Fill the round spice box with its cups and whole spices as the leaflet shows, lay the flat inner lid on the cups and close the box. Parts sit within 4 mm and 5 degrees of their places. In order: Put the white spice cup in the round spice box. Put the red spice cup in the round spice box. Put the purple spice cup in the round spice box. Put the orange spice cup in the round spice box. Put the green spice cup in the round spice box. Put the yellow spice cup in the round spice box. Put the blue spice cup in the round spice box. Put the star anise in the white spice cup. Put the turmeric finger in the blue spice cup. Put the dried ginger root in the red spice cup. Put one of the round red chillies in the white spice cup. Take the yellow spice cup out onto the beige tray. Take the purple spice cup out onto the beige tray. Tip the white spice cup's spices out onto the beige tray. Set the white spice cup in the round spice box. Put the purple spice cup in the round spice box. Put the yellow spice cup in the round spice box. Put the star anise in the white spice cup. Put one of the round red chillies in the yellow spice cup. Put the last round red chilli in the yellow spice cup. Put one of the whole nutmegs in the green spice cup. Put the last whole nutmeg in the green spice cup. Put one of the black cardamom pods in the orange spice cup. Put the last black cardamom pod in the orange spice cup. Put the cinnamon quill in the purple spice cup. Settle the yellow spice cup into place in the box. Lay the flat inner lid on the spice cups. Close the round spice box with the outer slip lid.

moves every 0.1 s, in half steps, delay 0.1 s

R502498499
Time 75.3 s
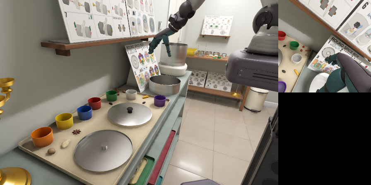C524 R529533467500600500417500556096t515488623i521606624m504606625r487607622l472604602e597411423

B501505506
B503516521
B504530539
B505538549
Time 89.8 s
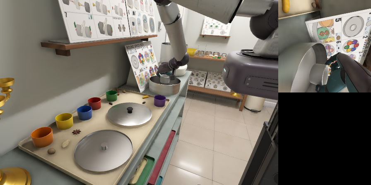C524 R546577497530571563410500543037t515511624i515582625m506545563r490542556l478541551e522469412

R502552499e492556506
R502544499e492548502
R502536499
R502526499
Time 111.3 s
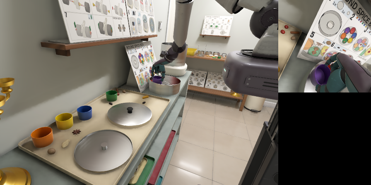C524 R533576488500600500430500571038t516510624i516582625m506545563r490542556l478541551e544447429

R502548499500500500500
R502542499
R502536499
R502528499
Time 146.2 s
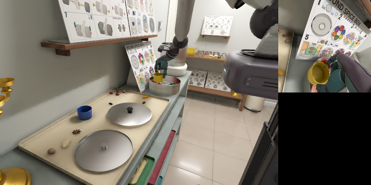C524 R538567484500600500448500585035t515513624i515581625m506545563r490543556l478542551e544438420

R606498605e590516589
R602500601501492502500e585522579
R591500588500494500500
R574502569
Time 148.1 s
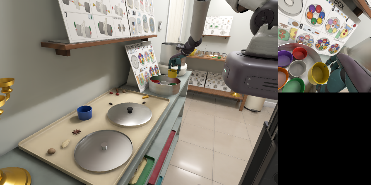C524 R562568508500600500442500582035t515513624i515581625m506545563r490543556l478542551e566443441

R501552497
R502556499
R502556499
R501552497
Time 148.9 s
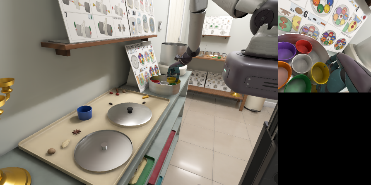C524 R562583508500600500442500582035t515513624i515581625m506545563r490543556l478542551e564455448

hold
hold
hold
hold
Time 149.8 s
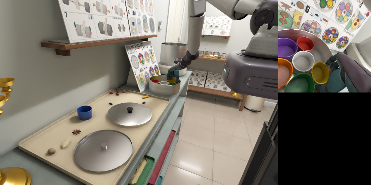C524 R562587508500600500442500582036t516512624i515582625m506545563r490543556l478542551e563459449

Rt499491500i500509500m500499505r500500503l500499502
Rt500493500i500507500m500498507r500499504l501498505
Ri500504500m500499509r500498507
R501494497r500499504l500499502
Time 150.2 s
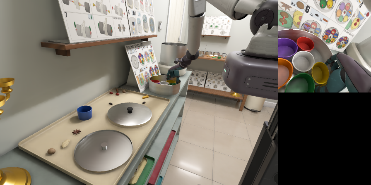C524 R562587508500600500442500582048t515504625i515590625m506543567r490542558l478540553e563459449

R497476495m500501504r500501503l500500502
R490456489502498499500m500501503r500500502
R465446468502494499500r500500502
R438446443502488499500l500500502
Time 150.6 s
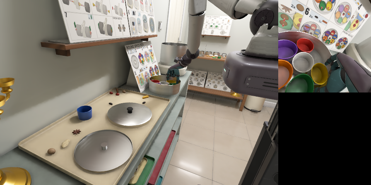C524 R561584508500600500442500582049t515503624i515591625m506544573r490542563l478540557e563456448

R415458421501482497500r500500502e445452439
R402468409503478497500
R398478404503478497500r500499501l501500501
R395482403503478497500
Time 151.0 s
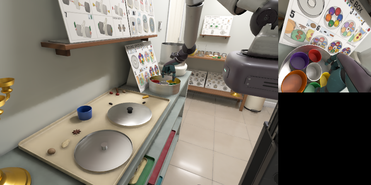C524 R549577497501600501436500576050t515503624i515591625m506544574r490541565l478539559e556448439

R397488402503478497500
R397490402503476497500
R397492402503476497500
R397494402504476498500
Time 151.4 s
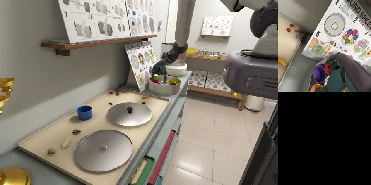C524 R532575482503600503426500568050t515503624i515591625m506544574r490540566l479539559e546444427

R397496402504478498500e445496420
R397498402504478498500e446500417
R397500402504478498500e450502415
R399500401504478498500e455502417
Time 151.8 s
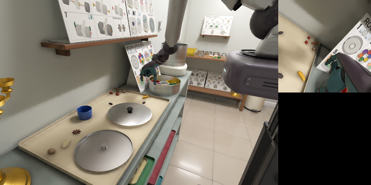C524 R515574467504600506418500557050t515503624i515591625m506544574r490540566l479539559e537442415

R400502403504476498500e459504420
R400502403504476498500
R400502403504476498500
R399502401504478498500
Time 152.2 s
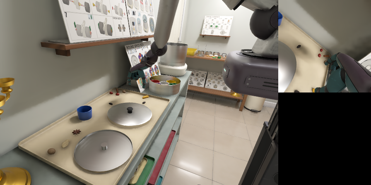C524 R498574451504600509411500546050t515503624i515591625m506544574r490540566l479539559e530443401

R399500401504478498500
R397500402504478498500
R398498404504476498500
R398498404504476500500
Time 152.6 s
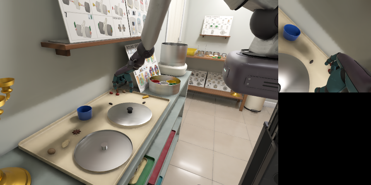C524 R481575435504599511406500535050t515503624i515591625m506544574r490540566l479539559e525444390

R400498403504476500500
R400498403504478500500
R401496405504478500500
R402494409504478500500
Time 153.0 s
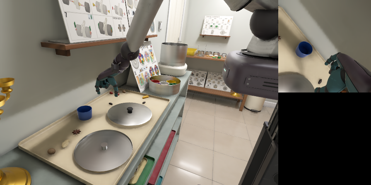C524 R463575420503599514402500522050t515503624i515591625m506544574r490540566l479539559e523447381

R416494420504480500500
R432496434503484501500
R459496459
hold
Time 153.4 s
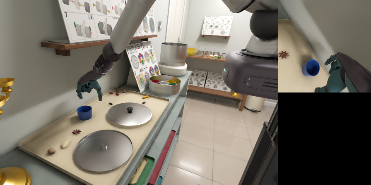C524 R448574406502599517401500511050t515503624i515591625m506544574r490540566l479539559e521450376

hold
hold
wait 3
R503498503
R504498505
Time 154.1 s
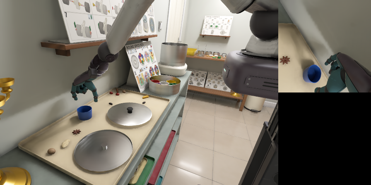C524 R446574403501599517400500509050t515503624i515591625m506544574r490540566l479539559e520451376

hold
hold
hold
R495522504
R490544507
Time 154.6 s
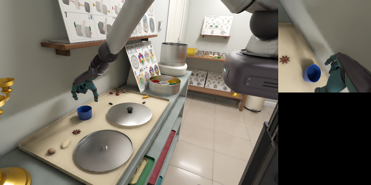C524 R446574404501599517400500509050t515503624i515591625m506544574r490540566l479539559e520451376

R488560508
R492558506
R497546503
R503536501
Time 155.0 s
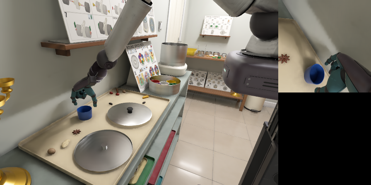C524 R444582405501599517400500509050t515503624i515591625m506544574r490540566l479539559e517458377

R503520501
R503510501
hold
R503500501
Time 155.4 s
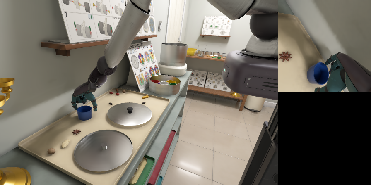C524 R444587405501599517400500509050t515503624i515591625m506544574r490540566l479539559e515462376

hold
hold
Rt500512500i500488500
hold
Rt500511500i500489500
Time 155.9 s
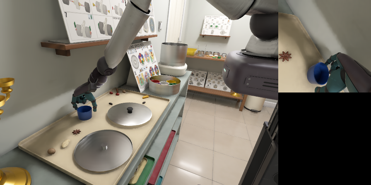C524 R444587405501599517400500509041t515508625i515585626m506544574r490540566l479539559e515462376

Rt500500499i501500500
Rt500505500i501495500m500500498r500500499l500500499
Rt500510499i501489499m500500497r500500497l500500497
R507490506t501513499i501487498
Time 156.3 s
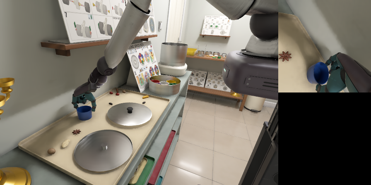C524 R444587405501599517400500509036t515511624i515581626m506544573r490540565l479539559e515462376

R515476513t501515498i501484498m500500497r500500497
R532464531500498500500t501516498m500500497r500500497l501501498
R557462555m500500497l501501498e520454539
R578466578500496500500m500500497r500500497l501501498
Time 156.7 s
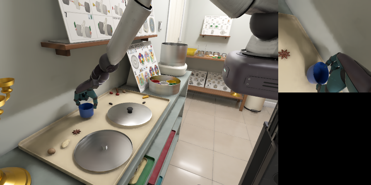C524 R446584408501598517400500508034t515513624i515580625m506544570r490540561l479540556e516459377

R592472594500496500500m500500497r500500497l500500498
R600474601500496500500
R603478602500496500500m500500497r500501497l500500498
R604478601499496498500
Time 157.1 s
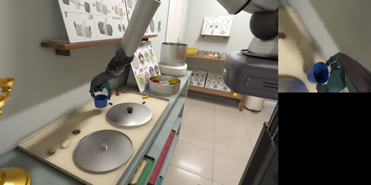C524 R461579423501598518400500506034t515513624i515580625m506544566r490540559l479540553e521451387

R606478601499494498500e544466590
R606476601m500501498r499501499l500501499
R609478602500496500500
R608478600500496500500
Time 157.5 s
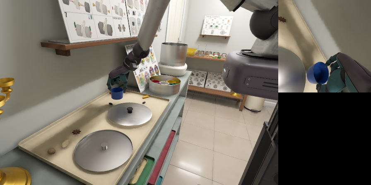C524 R478576439501598518400500503034t515513624i515580625m506545564r490541557l479541552e528445401

R608478600500494500500r500502499
R608476600
R606476601498494501500
R605478603
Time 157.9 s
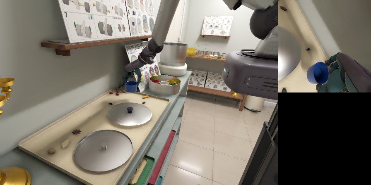C524 R495572455500598518400500501034t515513624i515580625m506545563r490543556l478542551e537441414

R603480604499496498500
R602484607499496498500e541508556
R601486608500494500500
R597490609500494500500
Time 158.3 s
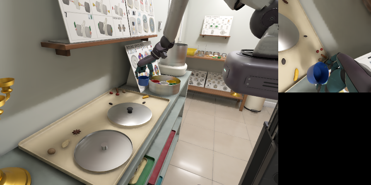C524 R512569473500598518400500498034t515513624i515580625m506545563r490543556l478542551e546440424

R594492613
R591492615500496500500
R590496617500496500500
R588496618500494500500
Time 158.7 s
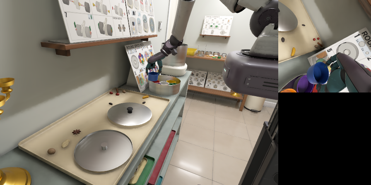C524 R527568491499598517400500495034t515513624i515580625m506545563r490543556l478542551e552445434

R587498616
R581500608500496500500
R567500592500496500500
R547500564
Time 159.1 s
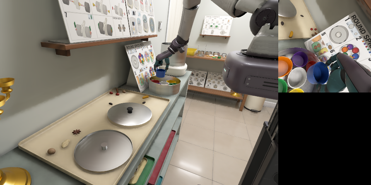C524 R541568510499599517400500492034t515513624i515580625m506545563r490543556l478542551e559453444

R528498536
hold
hold
hold
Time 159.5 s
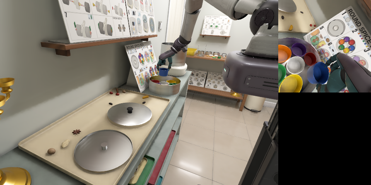C524 R545568516498599517400500491034t515513624i515580625m506545563r490543556l478542551e563458449

hold
hold
hold
R497498495
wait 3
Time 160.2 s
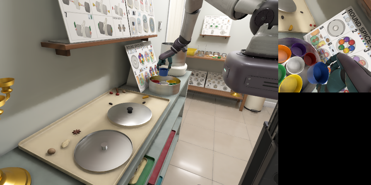C524 R545568516498599517400500491034t515513624i515580625m506545563r490543556l478542551e562458449

hold
R499516498
R499534498
R499550498
R500556500
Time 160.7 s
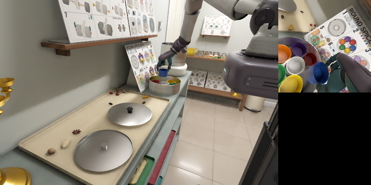C524 R545570516498599517400500491034t515513624i515580625m506545563r490543556l478542551e562460449

R501556497
R501554497t502515498
R501548497
R501542497
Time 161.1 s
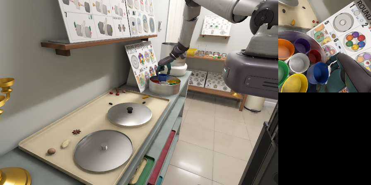C524 R545579517498599517400500491034t515513624i515580625m506545563r490543556l478542551e562467452

R501534497
R501526497
hold
R501508497
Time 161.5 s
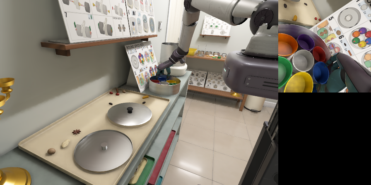C524 R545586516498599517400500491034t516513624i515580625m506545563r490543556l478542551e563471453

hold
hold
hold
Rt500511499i501488499
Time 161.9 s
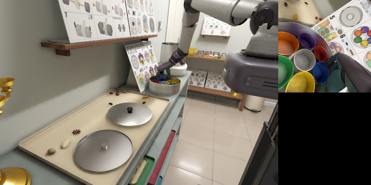C524 R545587516498599517400500491034t516513624i515580625m506545563r490543556l478542551e563472454

Rt500504500i500496500
Rt500499500i500501500
Rt500497500i500503500
Rt500495500i500505500
Rt500490500i501510500m500499505r500498504l500499502
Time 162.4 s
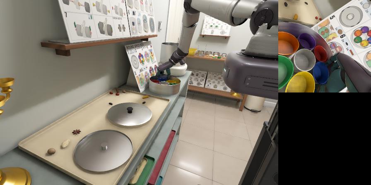C524 R545587516498599517400500491038t516511624i515583625m506545563r490543556l478542551e563472454

Rt499492500i500507500m500500506l500498505
Rt499496500m500500506r500498507l500499504
R501494497m500500506r500500504
R499474494m500499505r500500502l500500502
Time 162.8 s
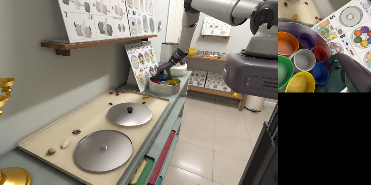C524 R545587516498599517400500491050t515503624i515591625m506545569r490541561l478540555e563472454

R493452485m500499504r500500502
R476438458e484430470
R458438425497502499500r500500502l501500502
R441450397496504500500r500500502
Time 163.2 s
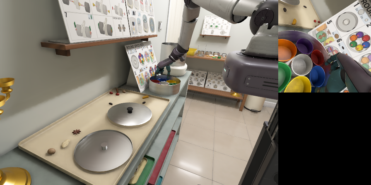C524 R542580513498598517400500491049t515503624i515591625m506543574r490541564l478540557e562467451

R433460383
R428472377496504500500l500500501
R425478376495504498500r500499501l500499501
R424484374495504498500
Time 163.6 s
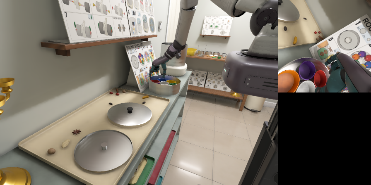C524 R531574495499599515400500494049t515503624i515591625m506543574r490541566l479540559e555453442

R423488377496504500500
R423492377496504500500
R421494378496504500500
R418498379496504500500
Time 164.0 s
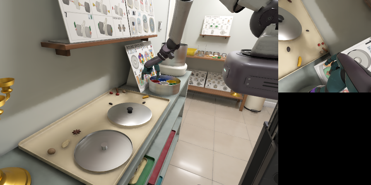C524 R518572475499599513400500496049t515503624i515591625m506543574r490540566l479539560e549445432

R416502380496504500500
R417506382496504500500
R415508383496504500500
R416510385496504500500
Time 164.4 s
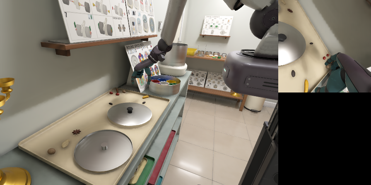C524 R504573456500599510400500499049t515503624i515591625m506543574r490540566l479539560e543441422

R413512384496504500500
R414512386496504500500
R414514386496504500500
R414512386496504500500
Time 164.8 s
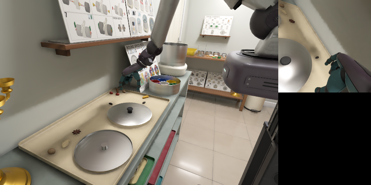C524 R489575437500600508400500501049t515503624i515591625m506543574r490540566l479539560e536441412

R412512386496504502500
R413510384496504502500
R415510383496504502500
R416508385496504500500e463522411
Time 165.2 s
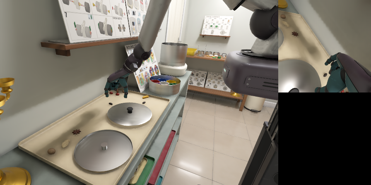C524 R474577419500600505400500503049t515503624i515591625m506543574r490540566l479539560e529443400

R416506385496504500500e468522411
R418504384
R418502384496504502500
R419500383496504502500
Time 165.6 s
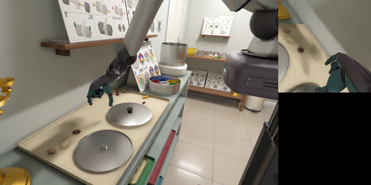C524 R460579400501600503400501505049t515503624i515591625m506543574r490540566l479539560e523447386

R423502386496504502500
R431502400496504502500
R445502420
R466500450
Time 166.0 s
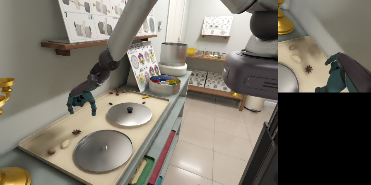C524 R447579382500600501400500508049t515503624i515591625m506543574r490540566l479539560e520451373

R486498475498500501500
R497498493
hold
hold
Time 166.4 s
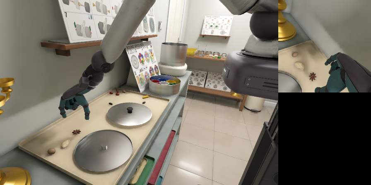C524 R444579377500600500400500508049t515503624i515591625m506543574r490540566l479539560e519453370

R503498501
hold
hold
R504498505
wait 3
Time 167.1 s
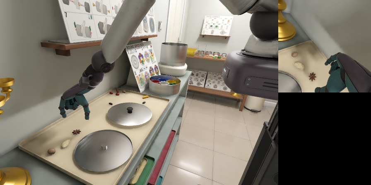C524 R444579377500600500400500508049t515503624i515591625m506543574r490540566l479539560e519453370

hold
R505516496t500512500i500488500
R505532491
R503544488t500511500i500489500
R502544486t500509500i500495500
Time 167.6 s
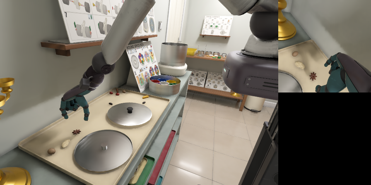C524 R444581377500600500400500508036t515512625i515582626m506543574r490540566l479539560e518455369

R502540490t500502500i500495500
R502534495t500502500i500495500
R502526499t500499500i500498500
R504522498t501509499i501491499m500500499r500500499l500500499
